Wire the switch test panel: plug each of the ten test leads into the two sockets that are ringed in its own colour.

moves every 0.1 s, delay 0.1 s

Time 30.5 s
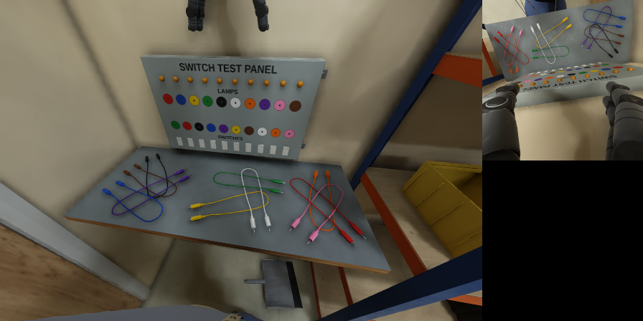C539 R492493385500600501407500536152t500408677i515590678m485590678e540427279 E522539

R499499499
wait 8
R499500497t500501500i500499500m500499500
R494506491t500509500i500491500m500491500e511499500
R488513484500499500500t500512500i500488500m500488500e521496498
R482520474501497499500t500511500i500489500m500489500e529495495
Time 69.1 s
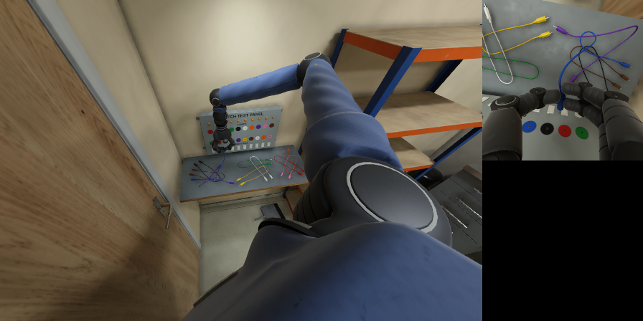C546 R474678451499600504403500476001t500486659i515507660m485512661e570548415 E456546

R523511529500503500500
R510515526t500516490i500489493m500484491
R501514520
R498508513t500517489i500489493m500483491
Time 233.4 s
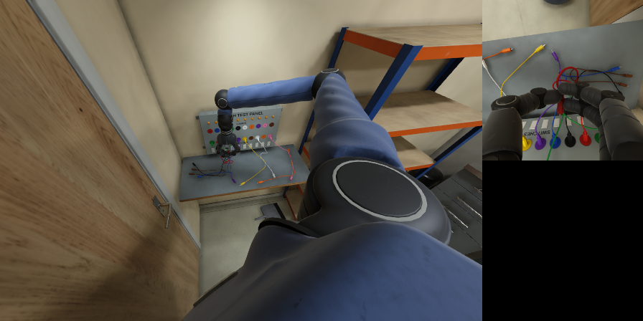C546 R475669435499600504400499490000t500487658i515502659m485512660e577557413 E456546

R458468527e457485511
R460474529500500500500t500518488i500487491m500484491
R464480530t500515491i500489493m500486493
R474494529t500517489i500488492m500484492
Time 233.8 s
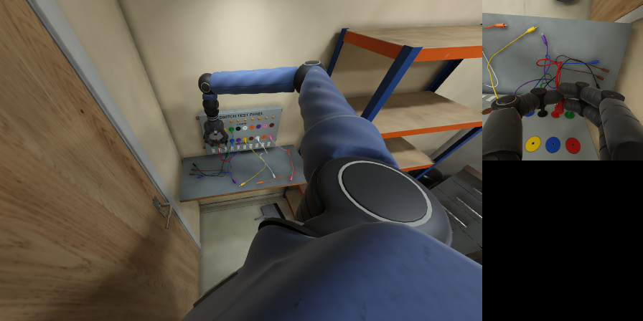C546 R458658448499600503402500482000t500487658i515502659m485512660e559553416 E456546

R483504527t500515491i500489493m500486493
R491510520t500517489i500487492m500484491
R497510513t500519487i500486490m500483490
R500506506t500520487i500485490m500482490
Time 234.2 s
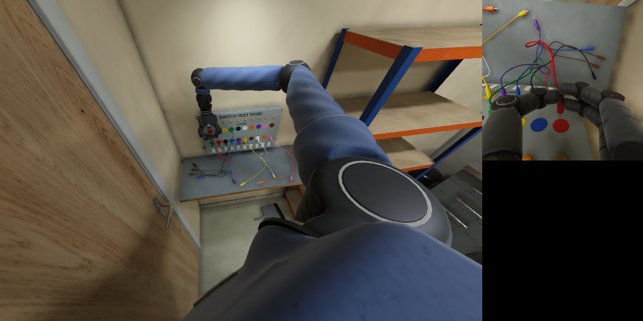C546 R451660458500600502402500482000t500487658i515502659m485512660e552555417 E456546

R500501502t500517489i500488492m500484492
R500499499t500513492i500490494m500487494
Rt500510494i500493496m500490495
Rm500490495e487448500
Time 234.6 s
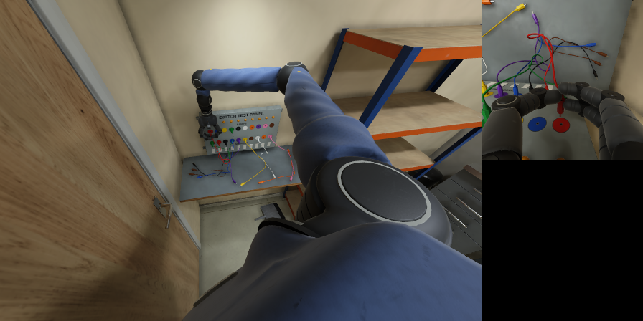C546 R451662460499600503402500483000t500487659i515502660m485512661e550556417 E456546

Rt500510494
Rt500511493i500492495
Rt500513492i500491494m500488493
Rt500512493i500491495m500488494
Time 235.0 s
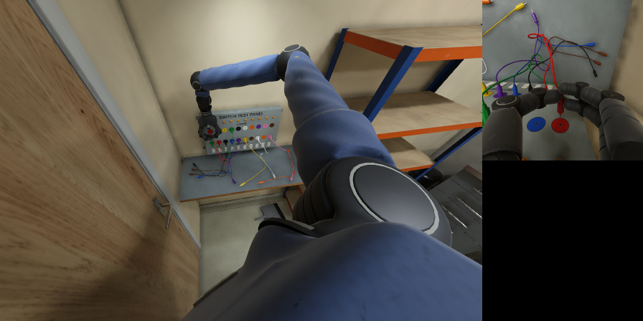C546 R451662460499600504402500483000t500487659i515502660m485512661e548542417 E456546

Rt500510494i500493496m500490495
hold
hold
hold
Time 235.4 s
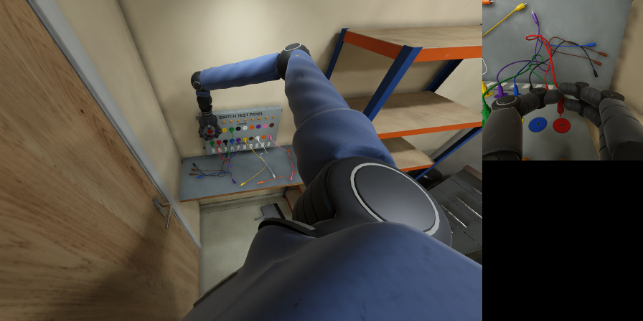C546 R451662461499600504402500483000t500487659i515502660m485512661e548542417 E456546

hold
R499498502500499500500
R499498506501498500500
R498498508501498500500
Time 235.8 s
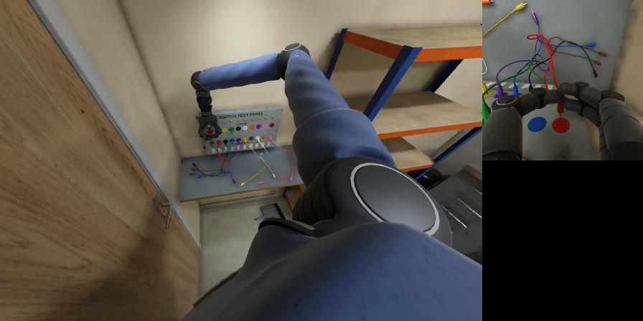C546 R451662461499600504402500482000t500487659i515502660m485512661e547542417 E456546

R498498508
R498499506
R498500503
R499500502
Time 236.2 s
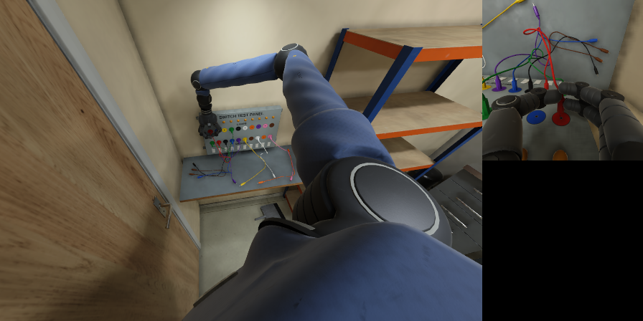C546 R450662465499600504402500480000t500487659i515502660m485512661e545542417 E456546

R499500502
R499499504t500512493i500492495m500488494
R498498505t500514491i500490493m500487493
R498498505t500516490i500489493m500485492
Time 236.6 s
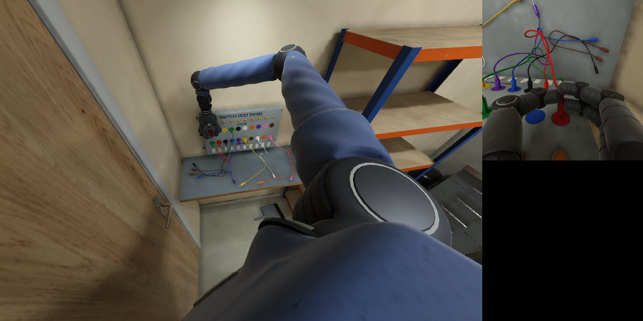C546 R450662466499600504402500480000t500487659i515502660m485512661e544543418 E456546

Rt500518488i500487491m500483490
Rt500519487i500486490m500482490
Rt500520486i500485490m500481490
hold
